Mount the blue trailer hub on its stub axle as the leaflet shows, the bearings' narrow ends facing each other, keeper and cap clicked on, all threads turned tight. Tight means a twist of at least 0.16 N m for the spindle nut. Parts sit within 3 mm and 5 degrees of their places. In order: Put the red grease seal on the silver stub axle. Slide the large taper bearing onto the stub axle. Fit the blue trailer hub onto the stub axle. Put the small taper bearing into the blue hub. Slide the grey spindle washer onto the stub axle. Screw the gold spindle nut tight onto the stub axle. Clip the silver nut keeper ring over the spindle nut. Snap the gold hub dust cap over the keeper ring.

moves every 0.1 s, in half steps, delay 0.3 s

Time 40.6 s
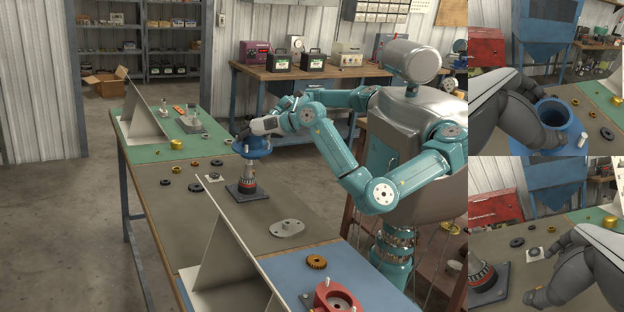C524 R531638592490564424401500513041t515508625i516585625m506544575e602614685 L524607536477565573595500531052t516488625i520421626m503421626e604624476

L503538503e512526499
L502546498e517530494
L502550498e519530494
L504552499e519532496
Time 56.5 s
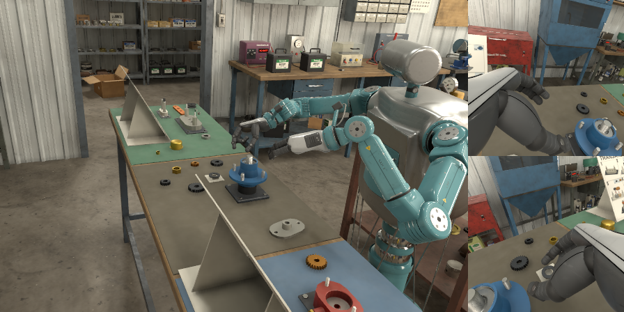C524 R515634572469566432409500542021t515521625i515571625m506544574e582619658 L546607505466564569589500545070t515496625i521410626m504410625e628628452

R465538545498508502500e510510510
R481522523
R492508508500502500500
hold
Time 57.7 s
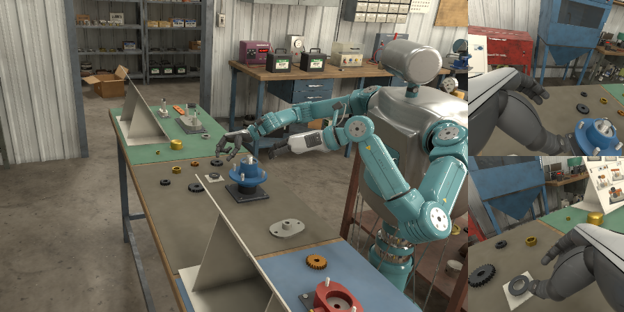C524 R500650583462564433413500550018t515524625i516570625m506544575e586625661 L546607505466564569589500545070t515496625i521410626m504410625e628628452

R483526471
R489520478
R493514487
hold
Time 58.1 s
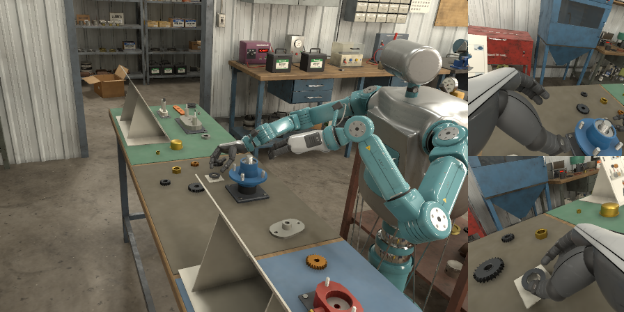C524 R495658575461563433413499550018t515524625i516570625m506544575e583629651 L546607505466564569589500545070t515496625i521410626m504410625e628628452

hold
hold
Rt500506500i500496500
hold
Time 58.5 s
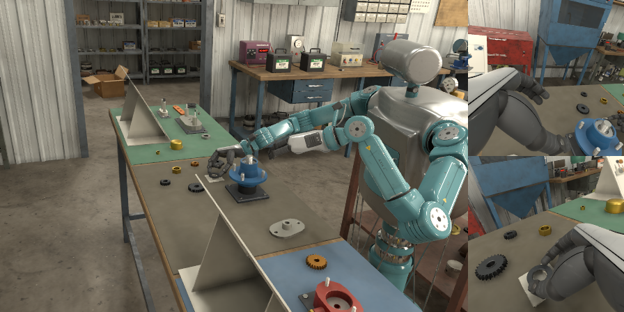C524 R494660573461563433413499550018t516524625i516570625m506544575e583631647 L546607505466564569589500545070t515496625i521410626m504410625e628628452

Rt499506500i499496500
Rt499505500i499500500
Rt499501500i500499500
Rt500507498i501492498m500500498
Rt500513496i502485496m500500497
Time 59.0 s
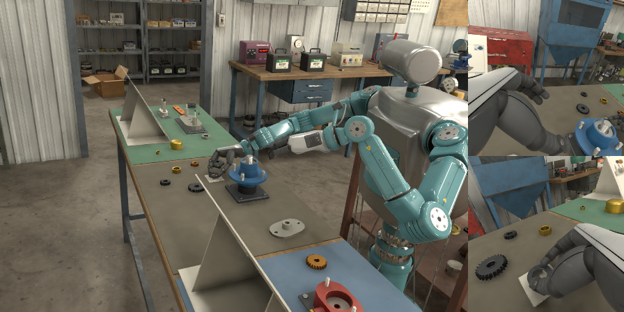C524 R494660573461563433413499550012t516529625i515567626m506544575e583631647 L546607505466564569589500545070t515496625i521410626m504410625e628628452

Rt501518494i503481494m500500497
Rt500517495i502483495m500500497
Rt500511497i501488497m500500497
Rt500508498i501491498m500500497
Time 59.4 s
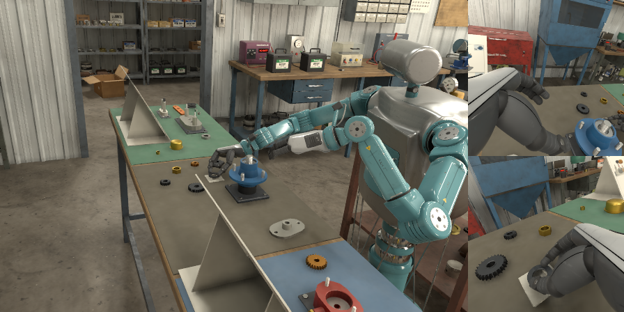C524 R494660573461563433413499550011t516529625i515567626m506544572e583631647 L546607504466564569589500545070t515496625i521410626m504410625e628628452

Rt500510497i501489497m500500497
Rt500512496i502487496m500500497
R500498500t500508498i501491498m500500497
R500486500m500500497e495486503
R500470498m500500497
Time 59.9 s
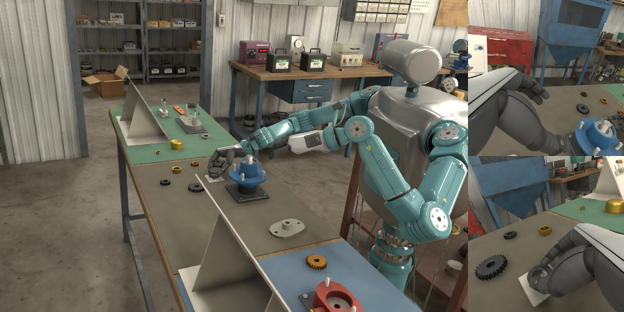C524 R494660573461563433413499550011t516529625i515567626m506544568e583631647 L546607505466564569589500545070t515496625i521410626m504410625e628628452

R505444495m500501498
R512428491500498500500
R525416482500494500500
R537414473500492500500e488462509
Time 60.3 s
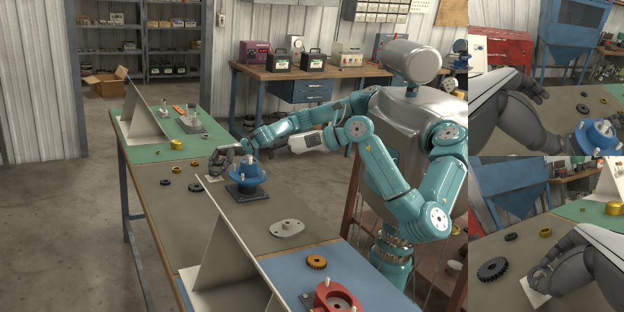C524 R494657572461563433413499550012t516529625i515567626m507544564e582629648 L546607505466564569589500545070t515496625i521410626m504410625e628628452

R545414465500490500500
R551420462500488498500t500510497i501491497
R556428458500488498500t500509498i501492498
R562438455500488500500t500510497i501491497
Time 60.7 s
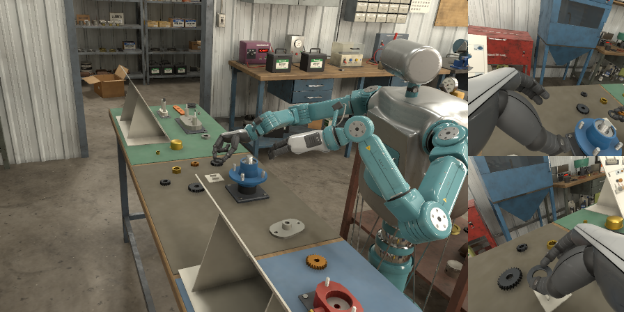C524 R499641569463563432412499547012t516529625i515567626m507545563e580622650 L546607505466564569590500545070t515496625i521410626m504410625e628628452

R556456458500488500500t500509498i501491498
R544472467500490500500e492482494
R525486482500494500500e495486497
Re498494498
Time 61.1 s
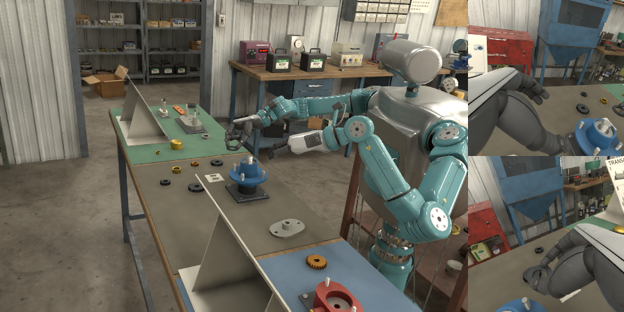C524 R511626560469563429408499540012t515529625i515567625m507545563e578617649 L546607505466564569589500545070t515496625i521410626m504410625e628628452

hold
hold
hold
hold
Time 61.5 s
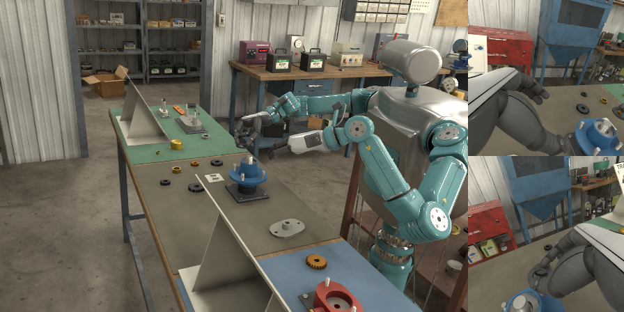C524 R517622556472563428407499536012t515529625i515567625m507545563e577615648 L546607505466564569589500545070t515496625i521410626m504410625e628628452

R514498482
R528498463
R533504456
R528512463
R517518478
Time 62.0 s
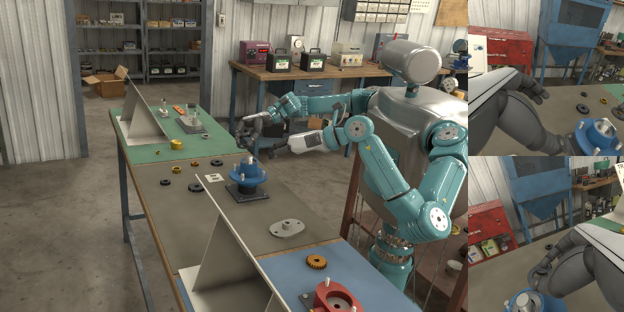C524 R519622554472563428406499535012t515529625i515567625m507545563e577615647 L546607505466564569589500545070t515496625i521410626m504410625e628628452

R508520492
R502520498
R500518500
R500518500
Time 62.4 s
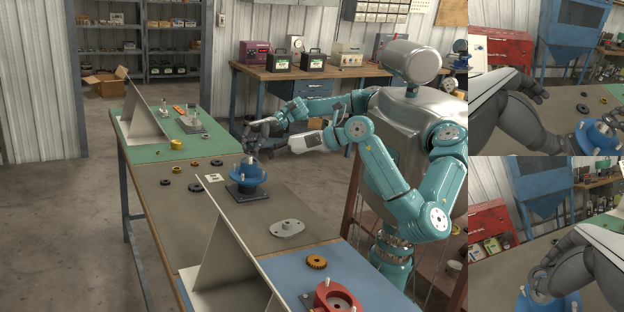C524 R524624547472563428407499536012t515529625i515567625m507545563e576617641 L546607505466564569589500545070t515496625i521410626m504410625e628628452

R500518500
R500518500
R500520500t501510497i502489497
R500510500t500508498i501491498m500500499
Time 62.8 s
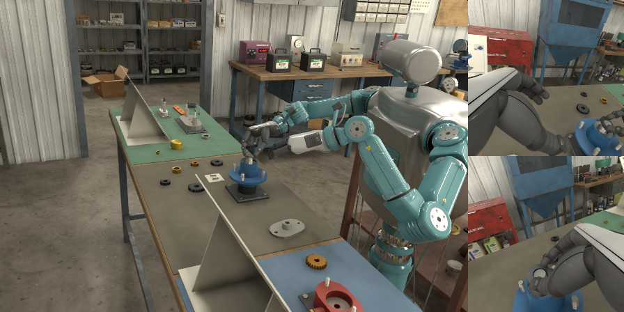C524 R524628547472563428407499536012t515529625i515567626m507545563e577619641 L546607505466564569589500545070t515496625i521410626m504410625e628628452

hold
hold
Rt501507498i501492498m500500501
Rt500502499i500497499m500499505
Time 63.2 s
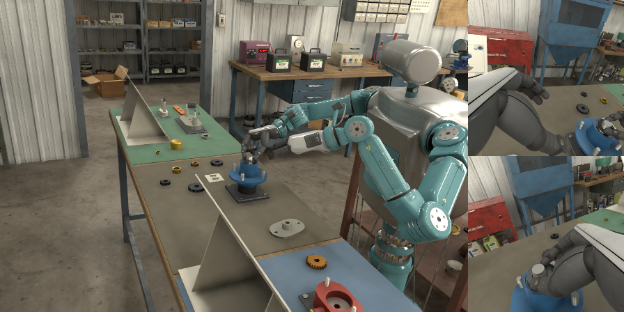C524 R524631547472563428407499536012t515529625i515567625m507545563e577621641 L546607505466564569589500545070t515496625i521410626m504410625e628628452

Rt500497500i500501500m500499506
Rt500495500i500503500m500499510
Rt500495500
Rt500497500
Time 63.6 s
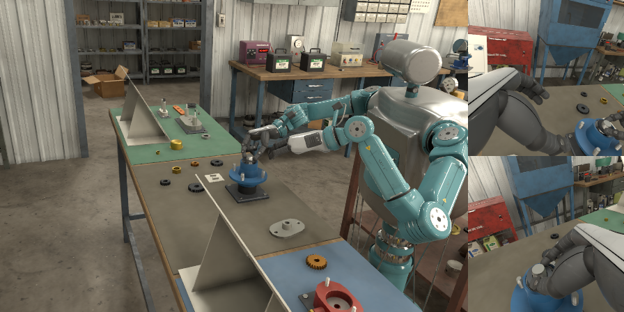C524 R524631547472563428407499536012t515528624i515567625m507544565e577621641 L546607505466564569589500545070t515496625i521410626m504410625e628628452

hold
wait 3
R507484521e501484520
R514466542502500500500t500498500i500502500
R513458565504498499500t500492500i500508500
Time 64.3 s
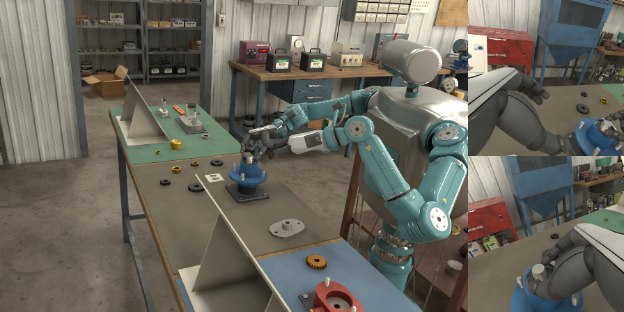C524 R524631547472563428407499535018t515524624i515570625m507543574e577621641 L546607505466564569589500545070t515496625i521410626m504410625e628628452

R503464575509498496500
R481482586517496492500
R463502589524494490500e515464556
R451516591528494489500e515466548
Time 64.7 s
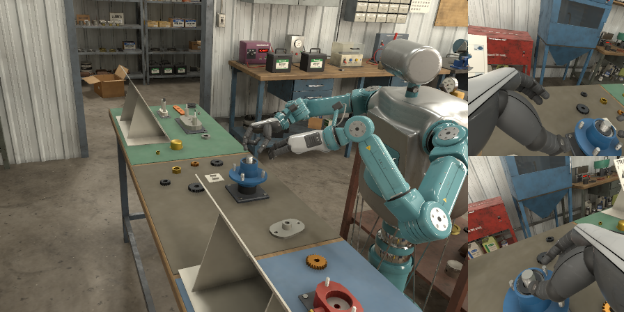C524 R526625555472564428406499535022t515521624i515573626m507543574e578617649 L546607505466564569590500545070t515496625i521410626m504410625e628628452

R447520592528494489500e512472536
R447522590528494489500e511478528
R447522590531494491500e506478519
R445520591531494491500
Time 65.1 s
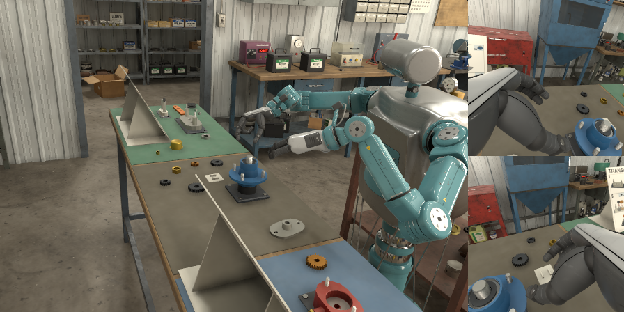C524 R520625573479576438405499532029t515516624i515578626m507543574e581611660 L546607505466564569589500545070t515496625i521410626m504410625e628628452

R447522590531494491500
R447524590531494493500
R446524588531494493500
R446522588531494493500
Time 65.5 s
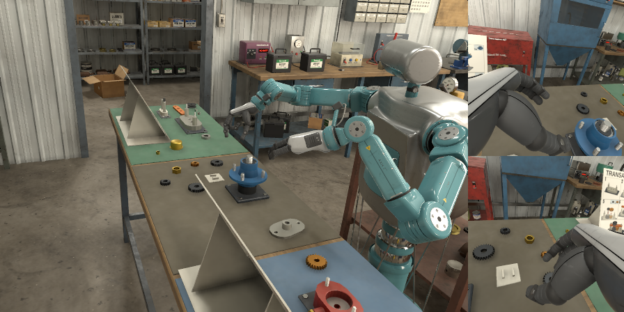C524 R509630593487588455404500527030t515516624i515578626m507543574e583606664 L546607505466564569589500545070t515496625i521410626m504410625e628628452

R448524588531494493500
R448524588531494493500
R448522586530494495500e486484473
R457520571526496496500e486484473
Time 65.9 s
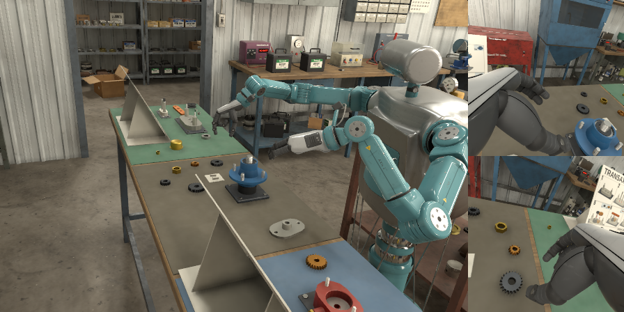C524 R498635612494597475403500523030t515516624i515578626m507543574e582604663 L546607505466564569589500545070t515496625i521410626m504410625e628628452

R467516555520498498500
R482510529512498499500
R492502510
hold
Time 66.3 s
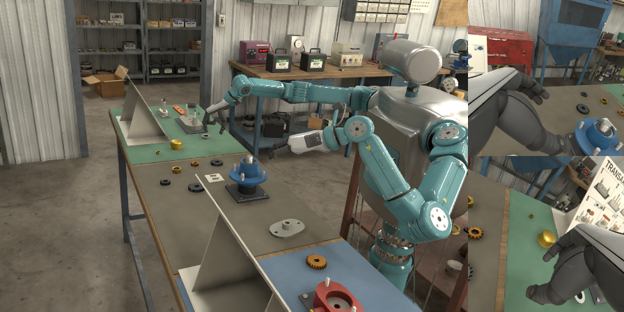C524 R488640630500600495402501519030t515516624i515578626m507543574e579601658 L546607505466564569589500545070t515496625i521410626m504410625e628628452

hold
hold
hold
B501500501
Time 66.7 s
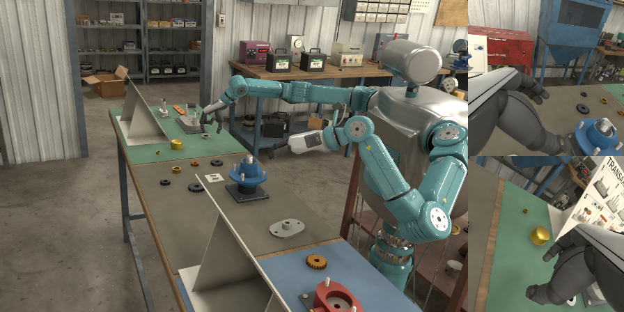C524 R486641635500600500402500518030t515516624i515578626m507543574e578601656 L546607505466564569589500545070t515496625i521410626m504410625e628628452

B509503511
B523509528
B536516544
B543520552
B543519552
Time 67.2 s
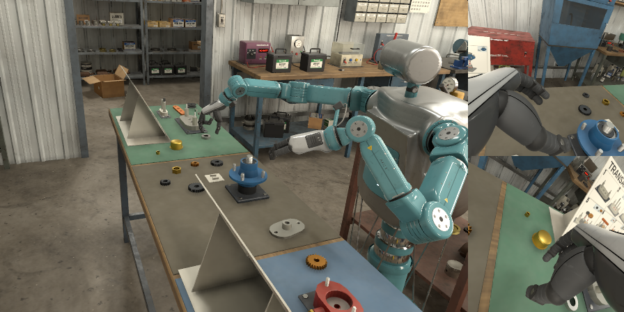C524 R482641630500600500401500516030t515516624i515578626m507543574e576601654 L546607501464564568588501547070t515496625i521410626m504410625e628628450

B535515542
B520509525
hold
hold
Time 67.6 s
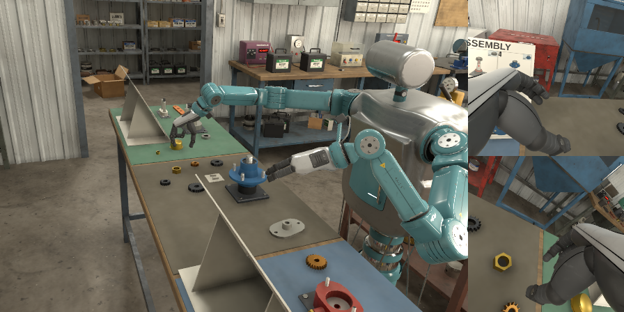C524 R459641587500600500400500501030t515516624i515578626m507543574e549601627 L541608469454564562580500560070t515496625i521410626m504410625e631628434

hold
hold
hold
hold
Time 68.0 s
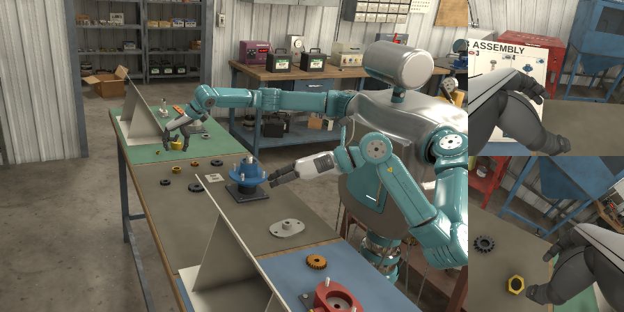C524 R457641580500600500400500498030t515516624i515578626m507543574e542601619 L542607465452564560579500562070t515496625i521410626m504410625e632628429

hold
hold
R500518498500490500500
R502536498500480500500
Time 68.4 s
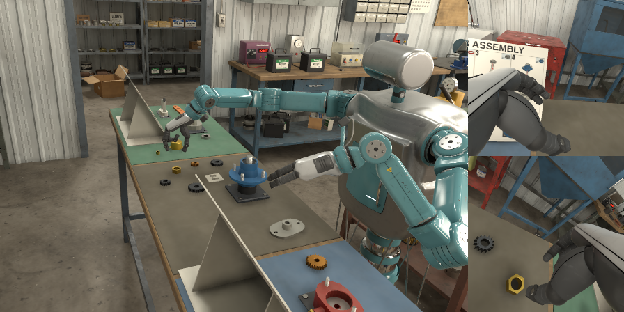C524 R456641580500600500400500498030t515516624i515578626m507543574e542601619 L541607465453564560579500562070t515496625i521410626m504410625e632628429

R502556500500478500500
R500566498500484500500
R500566498500492500500
R500556498
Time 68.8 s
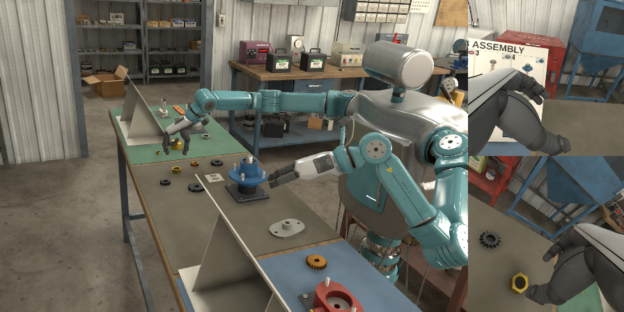C524 R456646579500600500401500489030t515516624i515578626m507543574e543603620 L541607464453564560579500562070t515496625i521410626m504410625e632628429

R500542500
R500532500
hold
R500506500
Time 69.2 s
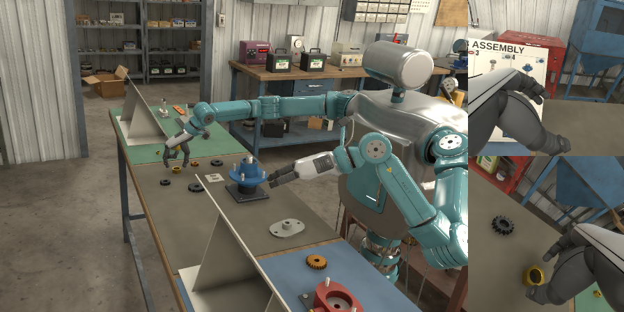C524 R456659579500600500401500484030t515516624i515578626m507543574e543609620 L541607464453564560579500562070t515496625i521410626m504410625e632628429

hold
Rt500507500i500495500
hold
Rt500506500i500495500
Rt500505500i500494500
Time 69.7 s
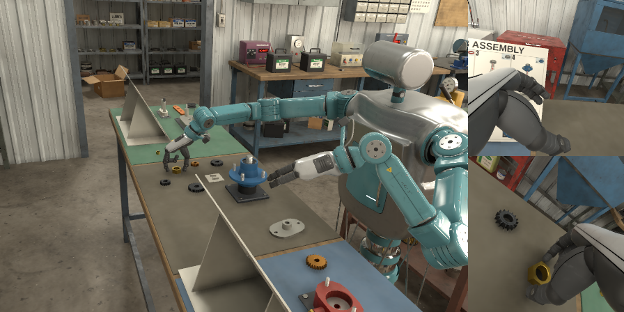C524 R456662579500600500401500484029t515516624i515578626m507543574e544611619 L541607464453564560579500562070t515496625i521410626m504410625e632628429

Rt500504500
Rt500504500i500494500
Rt500500499i500499500
Rt500507498i501492498m500500499
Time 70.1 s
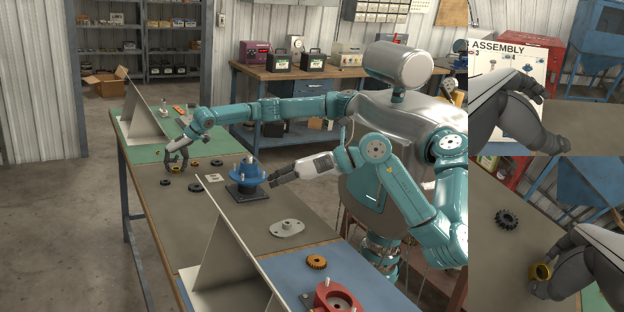C524 R456662579500600500401500484018t515524625i515570626m507543574e544611619 L541607464453564560579500562070t515496625i521410626m504410625e632628429

Rt501515496i502485496m500500497
Rt502520495i503481494
Rm500500497
Rt502519495i502481494m500500497
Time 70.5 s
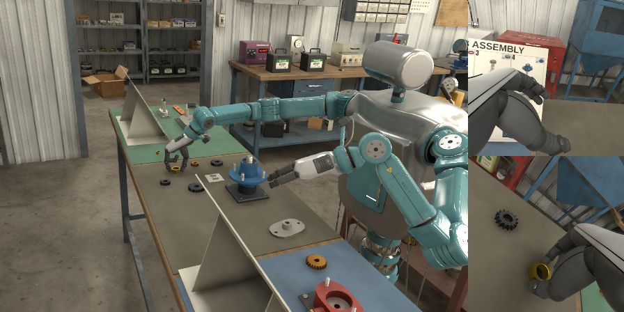C524 R456662579500600500401500484015t515525624i515568625m507544573e544611619 L541607464453564560579500562070t515496625i521410626m504410625e632628429

Rm500500497
Rm500500497
hold
R502496500m500500497
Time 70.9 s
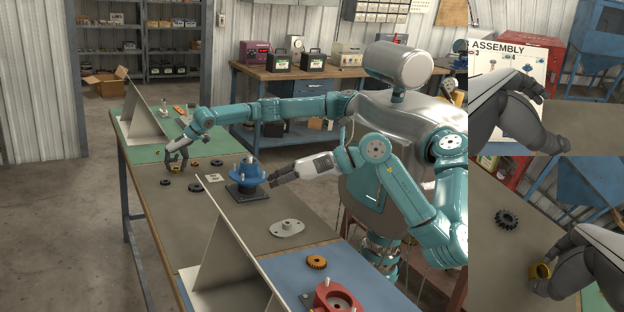C524 R456662579500600500401500484014t515526624i515567625m507544569e544611619 L541607464453564560579500562070t515496625i521410626m504410625e632628429

R502482500500498500500
R502464500500496500500m500500497
R513450493500488500500
R526446486500478500500
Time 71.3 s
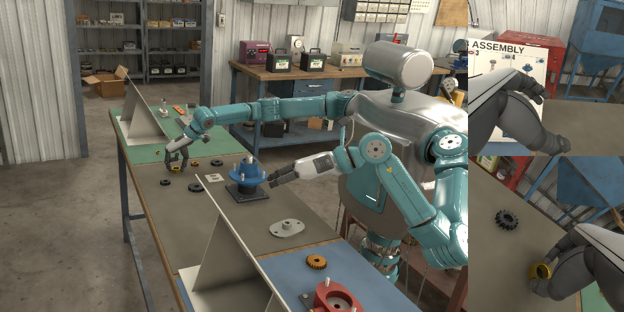C524 R457661579500600500401500484014t515526624i515567625m507544566e544611619 L541607464453564560579500562070t515496625i521410626m504410625e632628429

R537454481500468500500m500501499e506480536
R542466478500464498500
R544476478500462498500
R544476478500460498500
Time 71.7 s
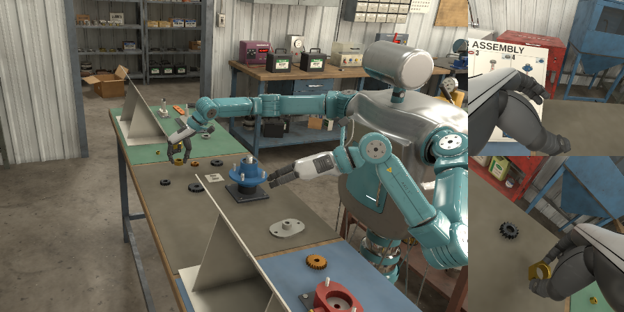C524 R460651577499600500404500473014t515526624i515567625m507544563e544608623 L541607464453564560579500562070t515496625i521410626m504410625e632628429

R544476478500460500500
R544474476500460500500
R544476476500462498500
R544476476500462498500
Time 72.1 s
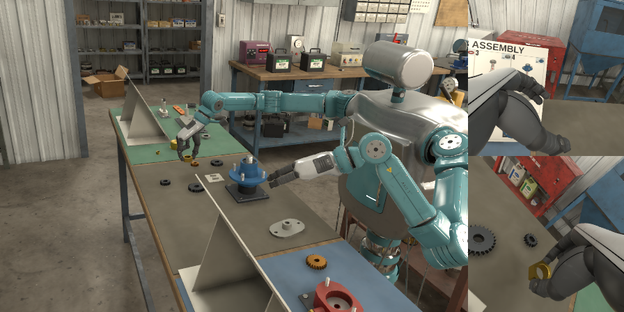C524 R469646573500600501415500447015t515526624i515567625m507545563e546606629 L541607464453564560579500562070t515496625i521410626m504410625e632628429

R544476478500462498500
R544476478500460498500
R544476478500460500500
R544476478500462500500
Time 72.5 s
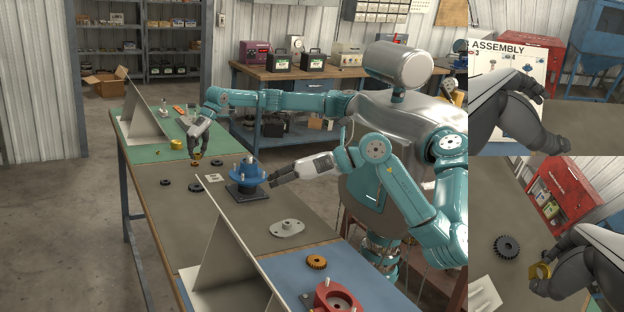C524 R478641568500600501433500426015t515526624i515567625m507545563e547605632 L541607464453564560579500562070t515496625i521410626m504410625e632628429

R544476478500462498500
R544476476500462498500
R544476476500462498500e496488491
R544476476500460500500
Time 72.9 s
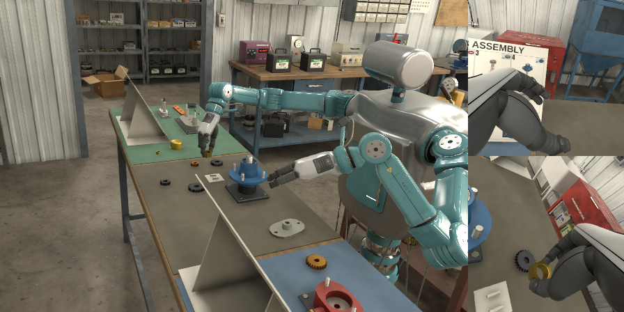C524 R488636563499600500456500410015t515526624i515567625m507545563e547604633 L541607464453564560579500562070t515496625i521410626m504410625e632628429

R544476478500460500500
R544476478500462498500
R544476478500462498500
R544476476500462500500t500519494
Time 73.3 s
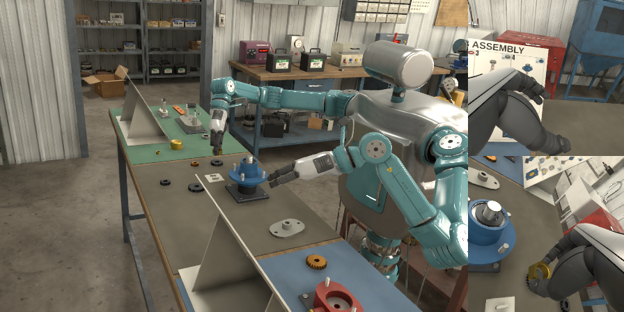C524 R497631558499600500483500401015t515526624i515567625m507545563e546603631 L541607464453564560579500562070t515496625i521410626m504410625e632628429

R544476476500462500500
R542476478500462498500
R537480481502468498500
R527484486502476500500
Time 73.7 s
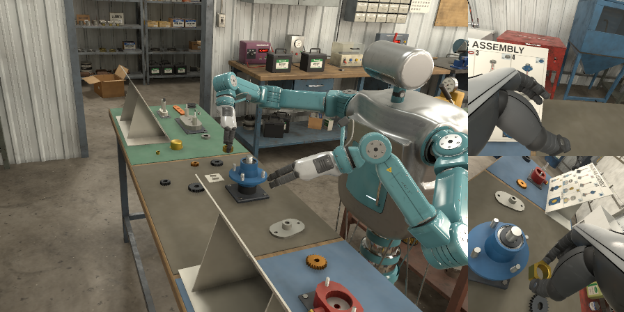C524 R506626553499600500511500401014t515526624i515567625m507545563e545602628 L541607464453564560579500562070t515496625i521410626m504410625e632628429

R515492493500486500500
R505498497
hold
hold
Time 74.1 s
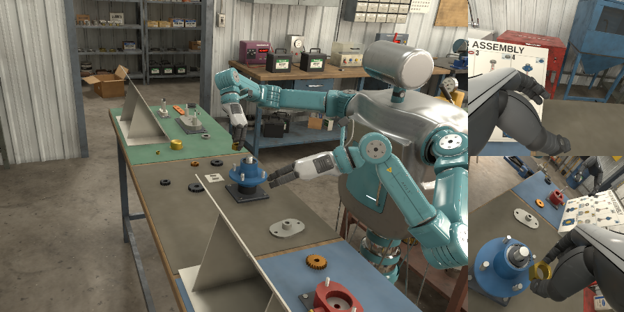C524 R513622550500600500531501405014t514526624i515567625m507545563e543600623 L541607464453564560579500562070t515496625i521410626m504410625e632628429

hold
R519500494t502519495
R538500485
R547502481e503500514
R545506482500500502500
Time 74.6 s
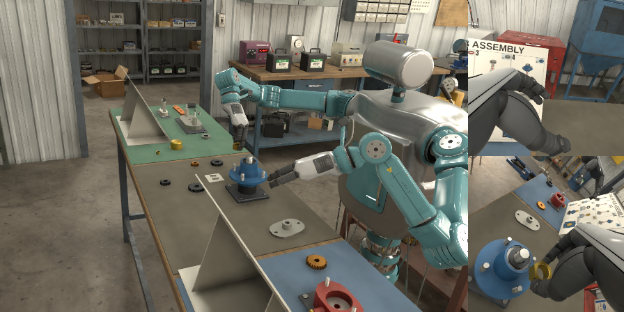C524 R513622549500600500533500405014t514526624i515567625m507545563e543600622 L541607464453564560579500562070t515496625i521410626m504410625e632628429

R530514489
R513520495
R504520499
R500516500
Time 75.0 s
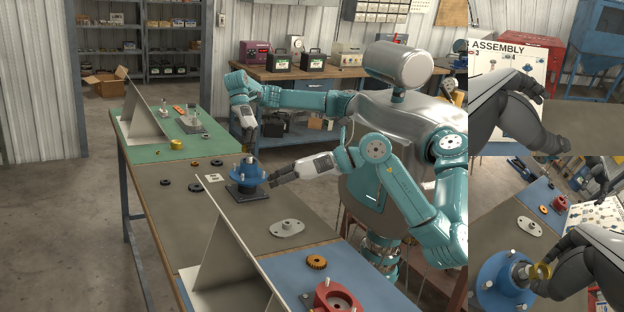C524 R522623546499600500532501405015t514526624i515567625m507545563e544601625 L541607464453564560579500562070t515496625i521410626m504410625e632628429

R500516500
R500516500
R500516500
R500514500
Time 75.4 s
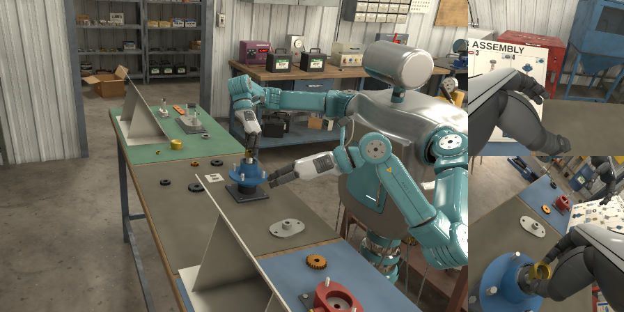C524 R524627546499600501532501405015t514526624i515567625m507545563e544603626 L541607464453564560579500562070t515496625i521410626m504410625e632628429

hold
R500502500
hold
R500502500
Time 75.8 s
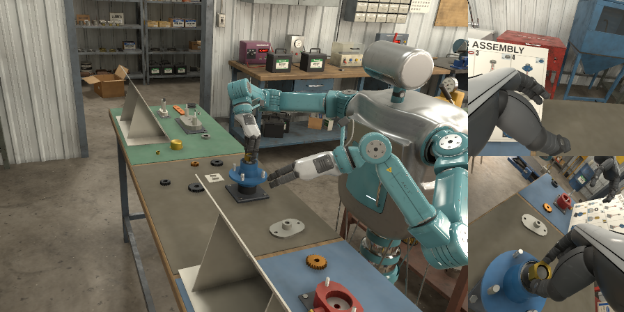C524 R524630546499600501532501405015t514526624i515567625m507545563e544604626 L541607464453564560579500562070t515496625i521410626m504410625e632628429

Rt503520495
R500502500500520500500
R500502498500558500500
R500504498500586500500
R500504500500596500500
R500502500500598500500
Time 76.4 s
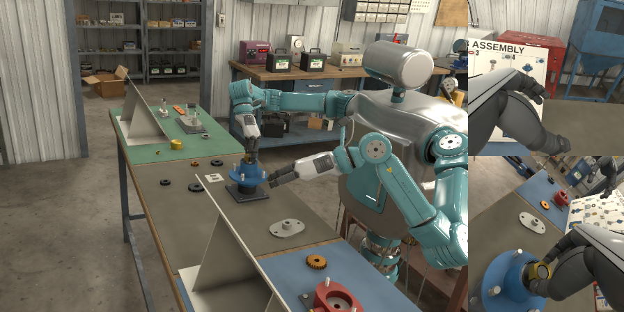C524 R523630546499600501523501403015t514526624i515567625m507545563e545605627 L541607464453564560579500562070t515496625i521410626m504410625e632628429

R500504498500598500500e501480506
R496504509498576500500t502510498i502491498
R491504531t500500499i500500501
R497504548498504500500t500499500i499500500
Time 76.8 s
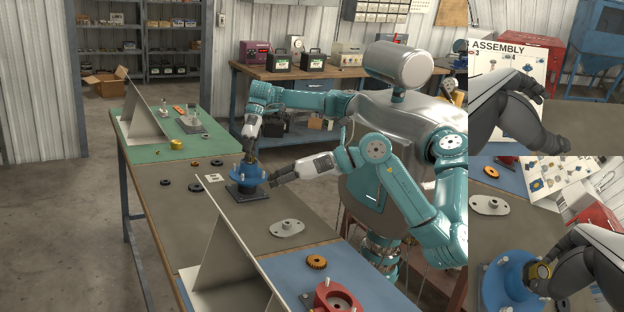C524 R523630545500600502457501410014t514526624i515567625m507545563e547603634 L541607464453564560579500562070t515496625i521410626m504410625e632628429

R512504553500492498500t499496500i500498499
R534502540500490498500t499498501i501495499
R547500516500488500500t499498500i501495499
R547500491500486500500t500493500i501500499m500499502
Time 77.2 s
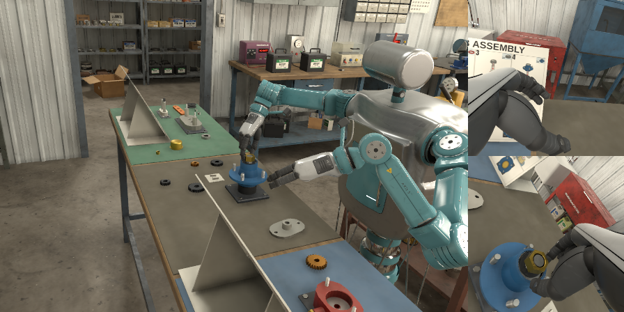C524 R522630551500600500438500422018t515527624i514574626m507545563e549601639 L541608464453564560579500562070t515496625i521410626m504410625e632628429

R540502468500486498500t500492500i501507500m500499506
R515504458502488498500t501494500i501513501m500498507
R489504459502488500500i501515501m500500506
R467504473500488500500i500516501m499500505
